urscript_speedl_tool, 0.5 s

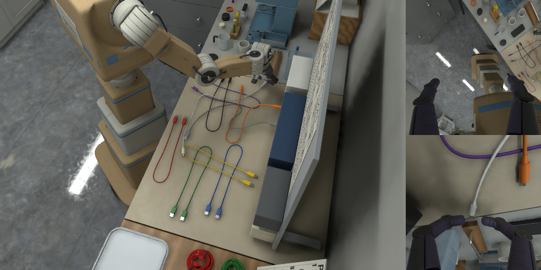R 242 1147 1086, 19 95 25, -82 1 57, 27, tips 0 -22 130, 0 21 131. L -208 620 1438, 0 100 0, 57 0 -82, 126, tips 0 75 146, 0 -74 147. Base. Camera 1177, -2 82 57, 100 3 0

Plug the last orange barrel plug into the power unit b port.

speedl(in_tool([-0.001, 0.005, -0.018, -0.04, 0.03, -0.01]), a=5) # right
rq_move(200) # right
set_thumb([0.000, 0.000, 0.000]) # right
set_index([0.000, 0.000, 0.000]) # right
speedl(in_tool([0.000, 0.000, 0.000, 0.00, 0.00, 0.00]), a=5) # left
rq_move(0) # left
set_thumb([0.000, 0.000, 0.000]) # left
set_index([0.000, 0.000, 0.000]) # left
set_base([0.000, 0.000, 0.000])
